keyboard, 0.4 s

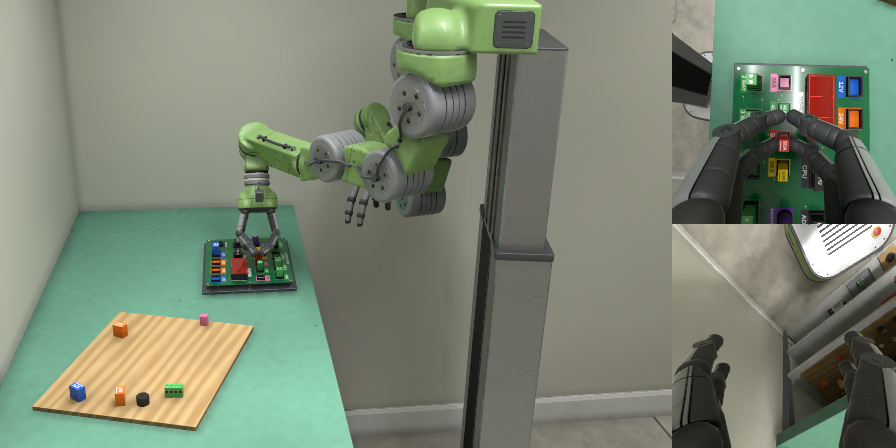R 100 762 2022, 0 100 0, -54 0 -84, 126, tips 18 -74 147, 18 74 147, -18 74 147, -18 -74 147. L -165 745 1712, 5 91 -40, -99 0 -13, 0, tips 18 10 145, 18 -6 144, -18 -12 146, -18 13 146. Base. Camera 805, 1 37 93, 100 -2 0

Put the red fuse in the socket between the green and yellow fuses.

L> f9 s1 thumb 0 5 2 index 0 -6 2 middle 0 -7 2 ring 0 7 2
